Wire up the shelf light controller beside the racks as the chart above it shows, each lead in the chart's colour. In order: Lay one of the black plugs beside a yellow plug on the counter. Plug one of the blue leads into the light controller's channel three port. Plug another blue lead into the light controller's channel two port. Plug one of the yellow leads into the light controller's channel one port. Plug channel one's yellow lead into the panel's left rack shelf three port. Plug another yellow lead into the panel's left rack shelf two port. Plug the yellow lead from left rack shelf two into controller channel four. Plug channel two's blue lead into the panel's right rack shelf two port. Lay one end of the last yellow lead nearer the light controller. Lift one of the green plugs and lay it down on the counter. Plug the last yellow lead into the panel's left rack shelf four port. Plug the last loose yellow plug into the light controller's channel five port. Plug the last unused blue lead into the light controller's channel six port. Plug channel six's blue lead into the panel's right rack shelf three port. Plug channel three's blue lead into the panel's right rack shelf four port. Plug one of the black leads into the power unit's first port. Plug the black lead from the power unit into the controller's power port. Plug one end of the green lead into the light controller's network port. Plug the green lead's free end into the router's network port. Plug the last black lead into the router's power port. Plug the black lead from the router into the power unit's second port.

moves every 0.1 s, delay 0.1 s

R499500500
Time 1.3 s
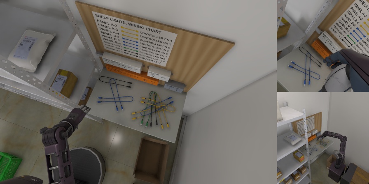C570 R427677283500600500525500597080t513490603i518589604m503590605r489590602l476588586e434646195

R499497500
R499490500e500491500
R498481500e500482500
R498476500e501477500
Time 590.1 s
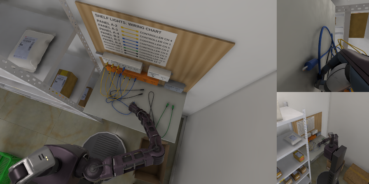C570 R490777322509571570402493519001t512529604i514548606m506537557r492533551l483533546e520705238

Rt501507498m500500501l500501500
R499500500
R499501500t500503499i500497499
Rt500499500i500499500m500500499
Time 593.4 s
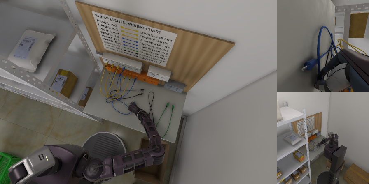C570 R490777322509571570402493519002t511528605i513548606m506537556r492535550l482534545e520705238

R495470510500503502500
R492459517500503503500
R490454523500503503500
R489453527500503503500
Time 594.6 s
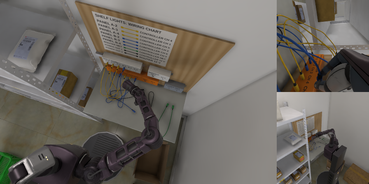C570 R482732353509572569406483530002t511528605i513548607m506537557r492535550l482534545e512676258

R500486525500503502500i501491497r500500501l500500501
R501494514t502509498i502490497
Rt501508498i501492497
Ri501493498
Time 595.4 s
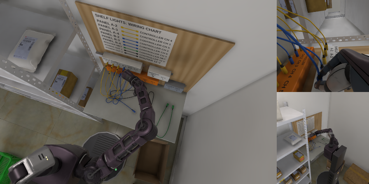C570 R483725364509572569408480533002t511528605i513548606m506537557r492535551l482534546e507674266

hold
hold
hold
hold
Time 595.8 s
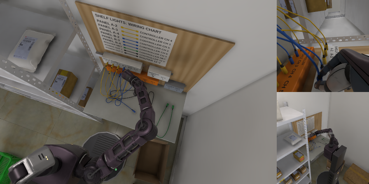C570 R483725364509572569408480533002t511528605i513548606m506537557r492535551l482534546e507674266

hold
hold
hold
hold
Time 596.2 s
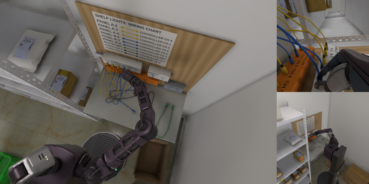C570 R483725364509572569408480533002t511528605i513548606m506537557r492535551l482534546e507674266

hold
hold
hold
R498501500503501499500
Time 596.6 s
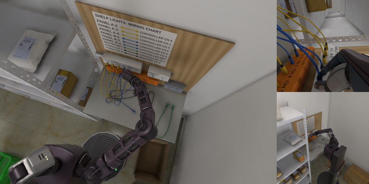C570 R483725364509572569408480533002t511528605i513548606m506537557r492535551l482534546e507674266

R497501501506502499500t502509498i502491497
R498501501505502499500r500500499l500500499
hold
R499499500t502510497m500500499
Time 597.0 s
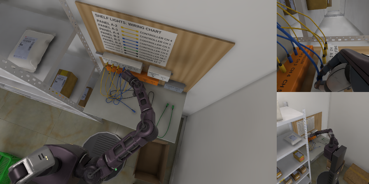C570 R482726365511568572408479534001t511528605i514547606m506537557r492535551l482534546e508676265

R499499501
R500499502500499500500
R500499502
R500500502501498500500
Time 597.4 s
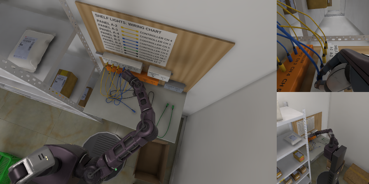C570 R483726365511568572408479533001t511528605i514547606m506537556r492535550l482534545e508677266

R500500503501497500500
R501500503501496499500
R500499503i501490497r500501499
R500499503500498500500t501511497i501488496m500501499l500501499
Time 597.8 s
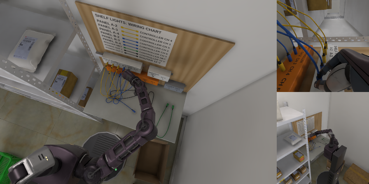C570 R483726366508567573407479530001t512528605i514548606m506537556r492535550l482534545e507678267

Rt500512496i501487495m500501498r500501498
Rt500513496i502485495l500501498
Rt500515495i502484494
Rt501516494i503483493m500500499r499500499
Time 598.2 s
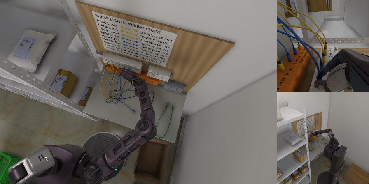C570 R483726367507568573406479528001t513528605i514547606m506538554r492536548l482535544e507679267

hold
Rt500516495
Ri503484494
hold
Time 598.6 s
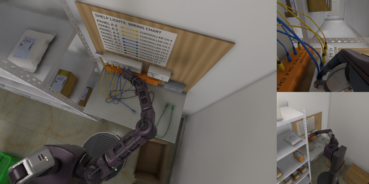C570 R483726367507568573406479528001t512528605i514546606m506538553r491536548l481535543e507679267

R498500500500504500500
R497500498499506500500t500512496i500487495
R496499498499505500500t500504499i499496499
Rt501499500i499502500
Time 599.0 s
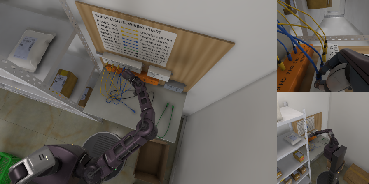C570 R483726366510568573408479533001t512528605i517546606m506538553r491536548l481535543e507678267

R498499499t500497500i499503500
Rt500495500i499505500
Rt500493499i499509498m500499504r500500501l500500501
Rt500497500i498506499m500499506r500498505l501498505
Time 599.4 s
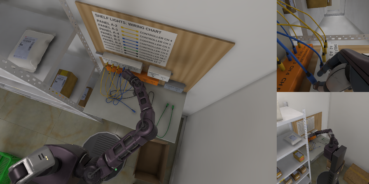C570 R483726366511568572408479534007t512524605i515551607m506538553r491536548l481535543e507677267

Rt501500500i498503499m500499506l500499504
R498500499501500499500t500502500i498500500m499500505r500499503l500499502
R498501497507502497500t500502500r501500502l501499502
R497502495514503495500l501499502
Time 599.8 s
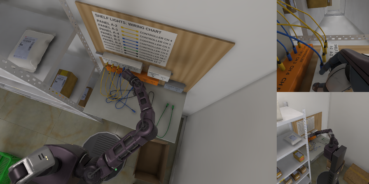C570 R483726366512567573408479534010t513523605i513555605m505536560r491534552l481533547e507677266

R497502493518504494500m500500501r500500502
R497501493519504494500m500500501r500500502l500500501
R497501494519504493500l500500501
R497502495519504493500
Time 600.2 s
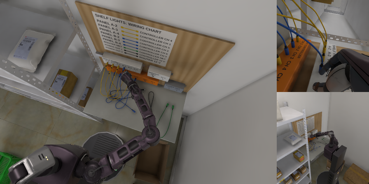C570 R482726364521547586408479534009t512524605i513555605m505536562r492534554l482532549e513689260

R497502495520504493500r500500501
R498502494519504494500
R499501496512503496500
R498500498
